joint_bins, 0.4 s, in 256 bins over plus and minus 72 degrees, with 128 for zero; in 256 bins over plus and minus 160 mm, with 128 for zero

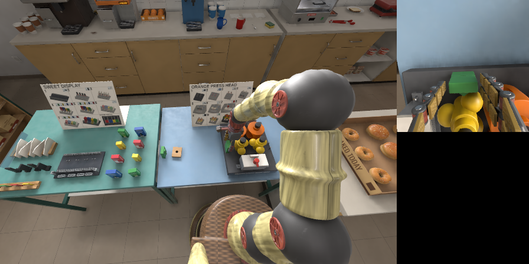R joints -5 4 40 105 0 30 88, 481 37 121, 0 0 -100, 99 12 0, 66. Torso joints 249. Base. Camera 46 196 926, 53 3 -84, 6 -100 0

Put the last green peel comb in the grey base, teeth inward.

125 124 125 129 128 134 132 139 128 128 128 128
